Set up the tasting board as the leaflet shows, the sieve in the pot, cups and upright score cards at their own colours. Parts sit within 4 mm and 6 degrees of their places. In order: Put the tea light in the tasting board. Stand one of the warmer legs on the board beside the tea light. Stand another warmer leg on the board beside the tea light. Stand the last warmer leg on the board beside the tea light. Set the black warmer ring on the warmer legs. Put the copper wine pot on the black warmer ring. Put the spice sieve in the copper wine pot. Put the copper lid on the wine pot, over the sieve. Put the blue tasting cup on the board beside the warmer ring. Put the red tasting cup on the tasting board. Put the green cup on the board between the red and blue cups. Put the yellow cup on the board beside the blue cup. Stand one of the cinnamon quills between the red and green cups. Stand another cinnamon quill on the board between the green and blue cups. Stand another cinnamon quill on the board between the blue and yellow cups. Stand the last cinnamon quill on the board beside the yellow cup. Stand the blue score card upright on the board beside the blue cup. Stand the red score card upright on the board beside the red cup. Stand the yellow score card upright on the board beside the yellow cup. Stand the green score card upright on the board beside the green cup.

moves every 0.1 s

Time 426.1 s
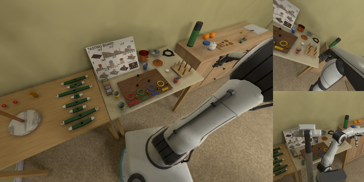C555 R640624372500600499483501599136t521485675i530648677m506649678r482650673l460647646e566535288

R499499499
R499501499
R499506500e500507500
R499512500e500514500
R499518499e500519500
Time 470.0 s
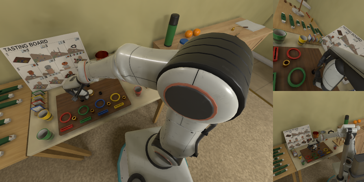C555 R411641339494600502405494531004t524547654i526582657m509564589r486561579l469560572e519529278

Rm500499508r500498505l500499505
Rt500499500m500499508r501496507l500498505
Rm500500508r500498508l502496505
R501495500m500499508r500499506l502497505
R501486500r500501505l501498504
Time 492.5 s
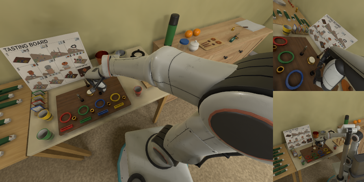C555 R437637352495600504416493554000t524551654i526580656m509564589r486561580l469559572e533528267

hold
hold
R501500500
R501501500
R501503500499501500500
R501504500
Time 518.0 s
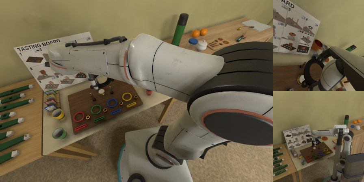C555 R447616351503600505516495599107t522500677i533629678m509628678r485560580l469560573e533527266

R482520485
R492517493
R499510499499499502500
R500505500
R501501500
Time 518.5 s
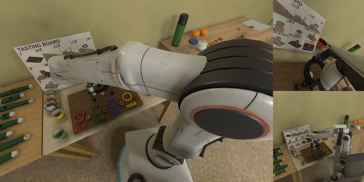C555 R443624348502600504514495599107t522500677i533629678m509628678r485560580l469560573e530527267

R501499500500500500500
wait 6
R502498500
hold
hold
hold
R500498500
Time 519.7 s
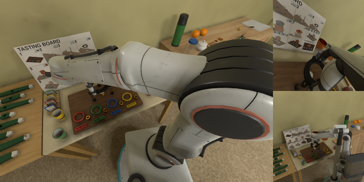C555 R443624348502600504514495599107t522500677i533629678m509628678r485560580l469560573e530527267

R500500500501499500500
R500501500
R501503500
R501503500
R501504500
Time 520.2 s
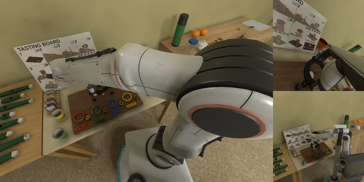C555 R443626348502600505513495599107t522500677i533629678m509628678r485560580l469560573e529527267

R501503499
R501504499
R501503500
hold
hold
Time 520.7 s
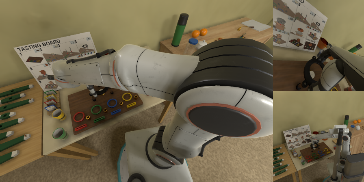C555 R443628348502600505513495599107t522500677i533629678m509628678r485560580l469560573e528527268

R501498500
hold
hold
hold
R501498500500500500500
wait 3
R501499500t500522501i500490501m499490499
R501500500t500507501i500497501m500497500
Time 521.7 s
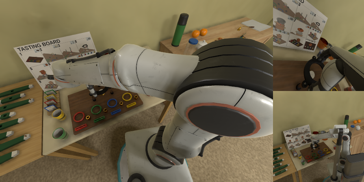C555 R443628348502600504513495599107t522500677i534629678m509628678r485560580l469560573e528527268

R501501499501500500500t500499500i500501500m500501500
Rt500499500i500501500m500501500r501500500l499500500
Rt500499500i500502500m500502500
Rt500498500i500502500m500502500
Rt500495500i500506500m500507500r499499502l501500502
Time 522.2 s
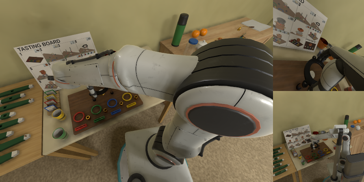C555 R443628348502600505513494599114t522496677i534632678m509631678r486560580l468560573e528527268

Rt500493500i500509500m500511500r500496504l502498504
Rt500496500r500498508l502497508
Rt499500500m500504500r500499506l501498505
R502498500t500501500r500500504
R502490500r500500503l500500502
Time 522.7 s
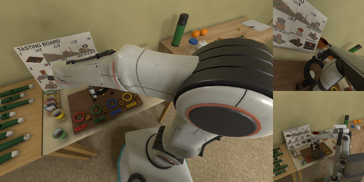C555 R443628348502600505513494599128t521492677i534641678m509641678r486557588l469557580e528527268

R502480502500499500500t500502500i500498500m500498500r500500506l501499505
R504470507500495500500t500503501i500499500m500499500r500500504
R506468514500491500500t500511502i500495501m500495500r499500500l501500500
R509479520500486500500t499500500i500499500m500500499r500500501l500499500
R511493524500483500500t500506501i500496501m500497500r500500499l500500499
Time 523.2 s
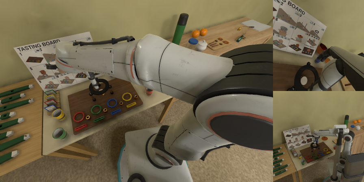C555 R446616355502600505496495600119t521497678i534637679m509638678r486557593l470555584e534527265

R511500525500482500500t500495498i500501499m500501500r500500502l500500501
R511501525500482500500t500499500i499500500m500497500r500500501
R512502525500483500500t500506501i500497500m500494500r500501497l501500497
R512502525500483501500t500499499i500501500m500501500r500500501l501500500
R512501525501482501500r500500501
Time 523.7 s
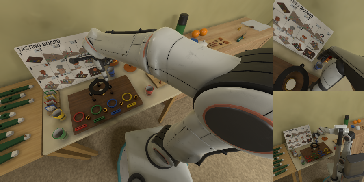C555 R451617367502600503465497594113t521500678i533635679m509634678r486557592l470556582e535527263

R511501525501483501500
R511501524500484501500l500500501
R511502523500485501500
R510502523501485501500
R510501523501484501500
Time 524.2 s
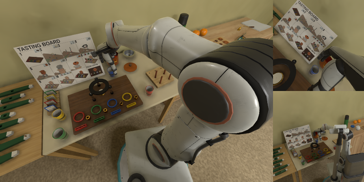C555 R456618380500600503438498578122t521495676i533638678m509638678r486557594l470556585e531527269

R511501524500484500500
R511501524499483500500
R510502525499483501500
R511502526500483501500
R511501525500482500500
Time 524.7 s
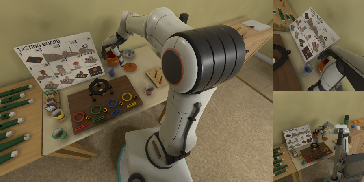C555 R462619395500600502414499551122t521495676i533638678m509638678r486557594l470556585e526529285

R511501526500482500500
R511502526500482500500
R511502526500482500500
R506501529499483500500
R499500533499484500500
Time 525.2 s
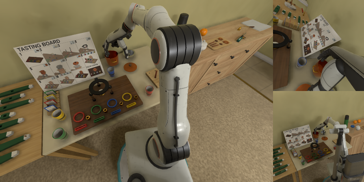C555 R466619411499600501402499518122t521495676i533638678m509638678r486557594l470556585e524538307

R490501535500486500500
R478501533500492500500
R470501530500496500500
R469503525
R474507520
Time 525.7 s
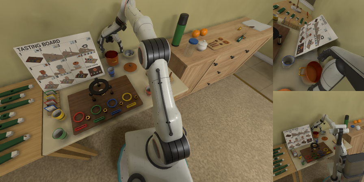C555 R453621427499600500400499506122t521495676i533638678m509638678r486557594l470556585e516559330

R483509512
R493509505
R498505501
R500502499
R501500499
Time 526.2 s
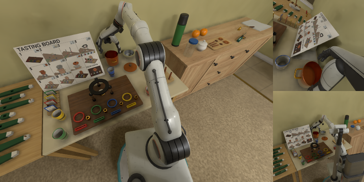C555 R450625430499600500400499506122t521495676i533638678m509638678r486557594l470556585e513564334

hold
hold
R500507497500500499500
R499515496499500498500
R499521497
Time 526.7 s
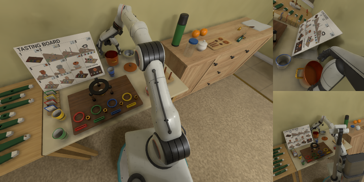C555 R449629429501600500400501506122t521495676i533638678m509638678r486557594l470556585e513564334

R501522498
R501517499
R501510499
R501504499
R501501499
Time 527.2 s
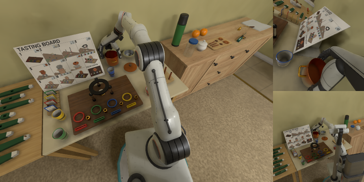C555 R449637429501600500400501506122t521495676i533638678m509638678r486557594l470556585e512564334

hold
hold
Rt500504500i500499500m500497500
Rt500506500i500496500m500495500
Rt500506500m500495500
Rt500506500i500497499m500495500
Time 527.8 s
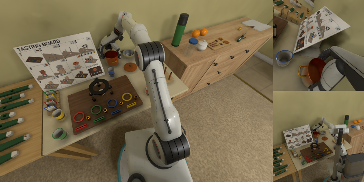C555 R449637429501600500400501506112t521500676i533634678m509633678r486557594l470556585e513564334

Rt500501500i500497499m500495500
Ri500496500m500495500
Ri500493500m500495500
Ri500493500m500495500
Ri500494500m500495500
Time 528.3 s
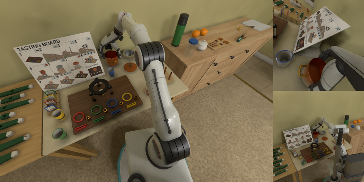C555 R449637429501600500400501506103t521501676i533626678m509626678r486557594l470556585e513564334

Ri500494500m500495500
Ri500499500m500495500
Rt500507501i500497501m500498500
Rt501519501i500493500m500495499r500500497l500500497
Rt501529500i499487500m500489498r500500496l501500496
Rt501530499i499486499m500487498r500500496
Rt501530499i499484499m500486498r500500496l501501496
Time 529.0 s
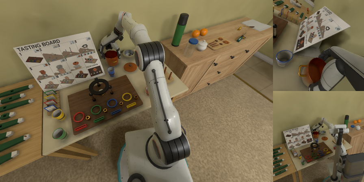C555 R449637429501600500400501506097t521504677i534622678m509622678r486557590l470556581e513564334

Rr500500496
Rr500501496l501501497
Rr500501496l500501497
hold
Rr499501496l500501497
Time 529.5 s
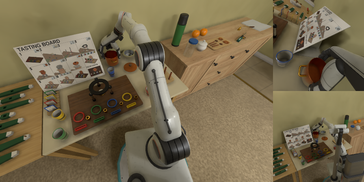C555 R449637429501600500400501506096t521504677i534622678m509621678r487558584l470558576e512564334

hold
Rr499501497l500501497
hold
Rt502530499r500502499l500501499
hold
Rr500502499
R500493498
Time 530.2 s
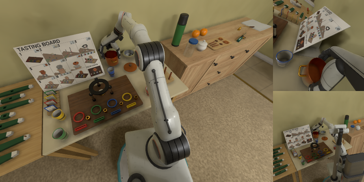C555 R449637429501600500400501506096t521504677i534622678m509621678r486560580l469560572e512564334

R501484498
R503470495
R507459488
R511455479
R515458470
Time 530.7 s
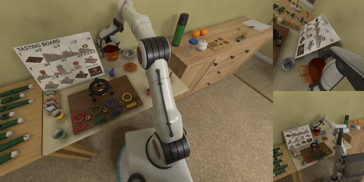C555 R452619422500600500400500506096t521504677i534622678m509621678r486561579l469560572e515556328

R515465464500502500500
R514469460499506500500
R510475459499510499500
R504484462499515499500
R498491465499517500500
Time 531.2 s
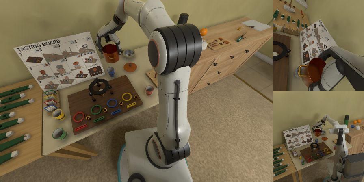C555 R457607402500600500403500525096t521504677i534622678m509621678r486561579l469560572e521537303

R496495470499518500500
R495496474499518500500
R495497475500517499500
R495498474500517499500
R495498474500517500500
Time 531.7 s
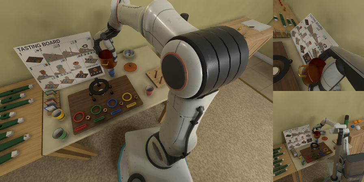C555 R454607388501600499418501557096t521504677i534622678m509621678r486561579l469560572e526529282

R495498475500518500500
R495497475500518500500
R494497475500517500500
R494498475500517499500
R494498475499518499500
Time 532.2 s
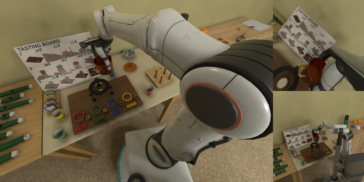C555 R450607374501600500442501581096t521504677i534622678m509621678r486561579l469560572e532527268

R494498475499518500500
R495498475500518500500
R495498475500518499500
R494498476499517499500
R494498476499518500500
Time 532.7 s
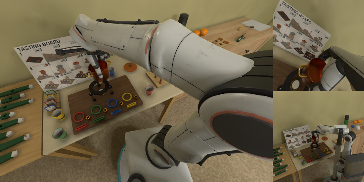C555 R447607361500600500473500596096t521504677i534622678m509621678r486561579l469560572e536527262

R494498476499518500500
R495498475499518499500
R495500477499517499500
R495503480499515499500
R497507485498510499500
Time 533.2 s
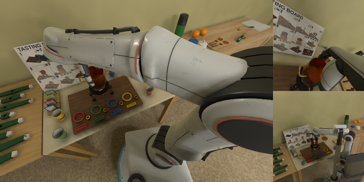C555 R443607349500600501504499600096t521504677i534622678m509621678r486561579l469560572e536527263

R499510492498505499500
R501510497
R501506499499501500500
R501501500
hold
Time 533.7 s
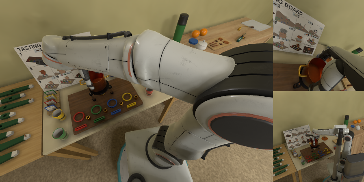C555 R443611348500600500508500600096t521504677i534622678m509621678r486561579l469560572e534527265

hold
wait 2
R502499500
Rt503530499i498485499
hold
hold
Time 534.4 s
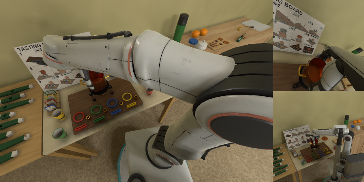C555 R443612348500600500508500600096t522504677i533622678m509621678r486561579l469560572e534527265

R502502501500499500500
R503506501
R503507501499499500500
R502505500
R502502500500500500500
